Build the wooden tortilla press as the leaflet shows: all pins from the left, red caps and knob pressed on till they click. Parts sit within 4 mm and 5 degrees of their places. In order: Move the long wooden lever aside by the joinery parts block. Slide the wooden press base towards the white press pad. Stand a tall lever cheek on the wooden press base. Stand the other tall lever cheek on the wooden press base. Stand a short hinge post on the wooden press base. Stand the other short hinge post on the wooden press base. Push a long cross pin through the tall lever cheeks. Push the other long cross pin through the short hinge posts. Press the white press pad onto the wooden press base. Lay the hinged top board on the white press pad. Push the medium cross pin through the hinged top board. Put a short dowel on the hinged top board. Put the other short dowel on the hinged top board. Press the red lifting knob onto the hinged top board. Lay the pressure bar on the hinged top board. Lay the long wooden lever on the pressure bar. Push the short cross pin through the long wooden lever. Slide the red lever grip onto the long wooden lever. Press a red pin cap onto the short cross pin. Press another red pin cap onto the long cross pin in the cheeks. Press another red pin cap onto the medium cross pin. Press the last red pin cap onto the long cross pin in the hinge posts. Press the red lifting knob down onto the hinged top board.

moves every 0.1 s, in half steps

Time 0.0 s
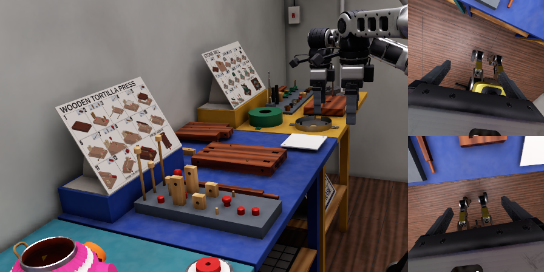C519 R584599581500600500535500594110e630555635 L583583500500600500535500594110e604526431

hold
hold
L503500503503496497500
L504498509511488495500
L508496515519480492500e509508486
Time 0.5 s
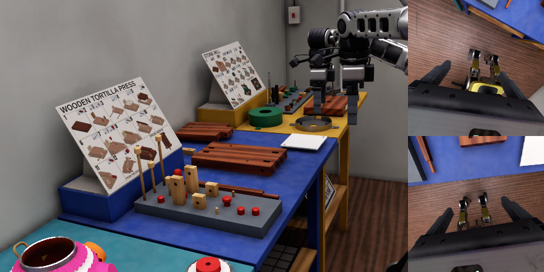C519 R584599581500600500535500593110e630555635 L584582502502600506530494595110e604526430

L511494520523474486500e514508482
L513488528528466481500e513512478
L511482537536458477500e514518474
L508472541543452471500e517522469
